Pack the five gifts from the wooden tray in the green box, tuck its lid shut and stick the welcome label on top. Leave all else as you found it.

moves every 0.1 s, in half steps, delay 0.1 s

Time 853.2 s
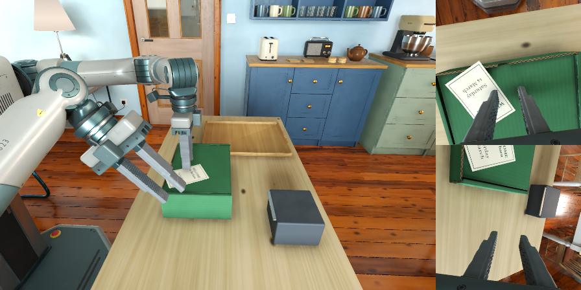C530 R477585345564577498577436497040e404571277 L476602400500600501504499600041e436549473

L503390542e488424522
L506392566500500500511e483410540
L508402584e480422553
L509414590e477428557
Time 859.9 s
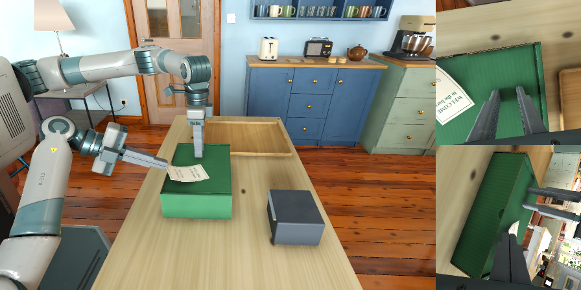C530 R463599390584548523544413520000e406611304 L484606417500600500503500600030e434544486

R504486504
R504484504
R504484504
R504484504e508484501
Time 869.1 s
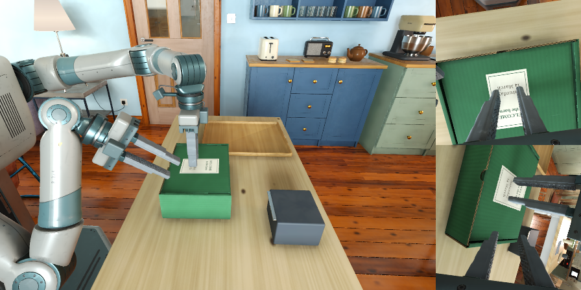C530 R472590372579561513560420510037e405623325 L480602399500600501502499600030e435541471

R536468393500510514500e506420384 L482532500
R522478427e500442413 L492526501
Re496470450
hold
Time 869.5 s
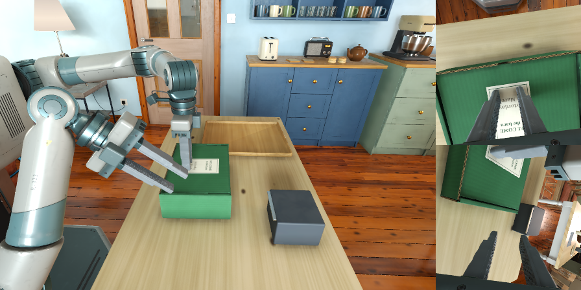C530 R478585353574567509567426507040e407609303 L476606399500600500502500600030e435543474

hold
L496496502
L496478502500500502511
L497446508
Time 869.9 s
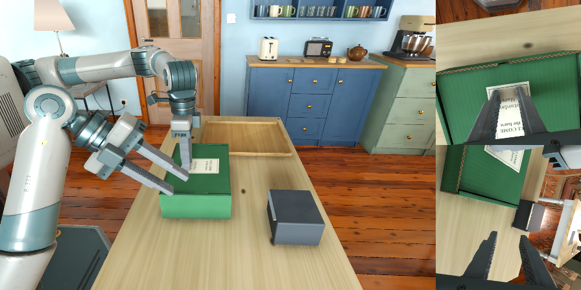C530 R479585352574567509567426507040e407609303 L476606399500600500502500600030e435543474

L500408516500500500511
L502390538
L505388560500500500510e485438530
L507400580
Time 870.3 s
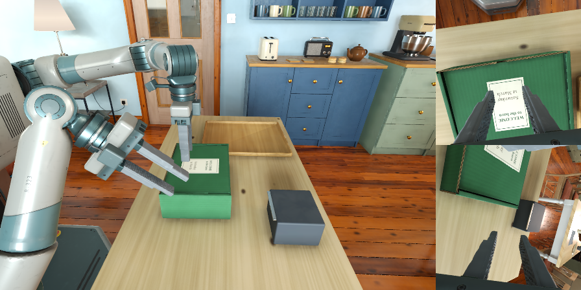C530 R478585352574567509567426507040e407609303 L476595401500600500502500600050e434537475

L509408590
L506426582
L504444564
L503468540
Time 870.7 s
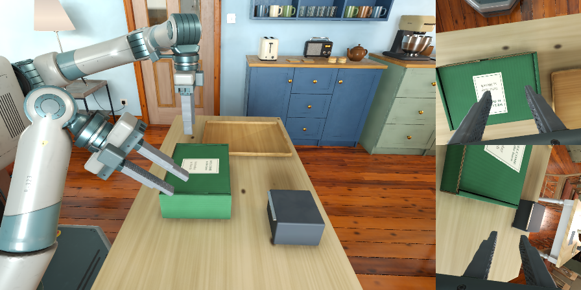C530 R479585352574567509567426507040e407609303 L478579415500600500502500600060e431529484

L500482518
hold
hold
hold
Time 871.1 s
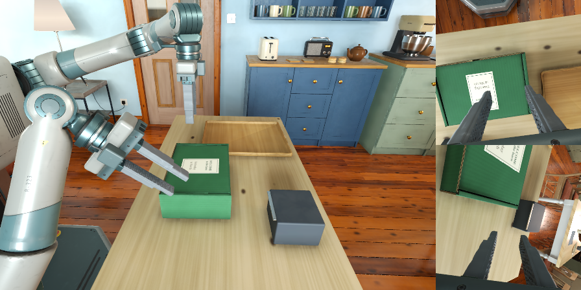C530 R479585352574567508567426507040e407609303 L478575419500600500502500600060e430527487

hold
hold
L498500502
L498500504
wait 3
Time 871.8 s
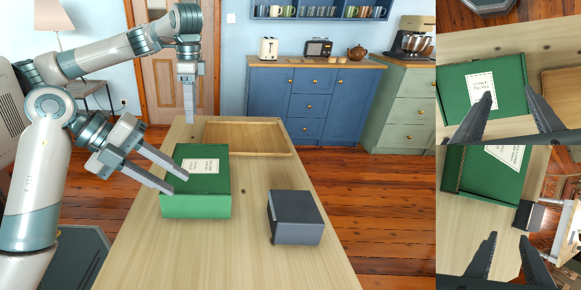C530 R479585352574567508567426507040e407609303 L479575420500600500502500600060e430527487

hold
hold
hold
hold
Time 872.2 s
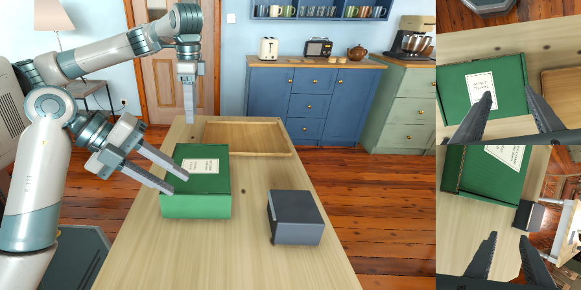C530 R479585352574567508567426507040e407609303 L478575420500600500502500600060e430527487

hold
hold
hold
hold
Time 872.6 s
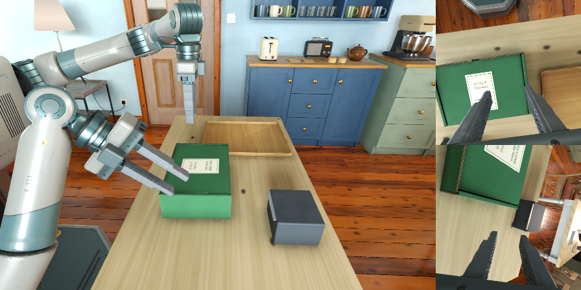C530 R479585352574567508567426507040e407609303 L479575420500600500502500600060e430527487

done
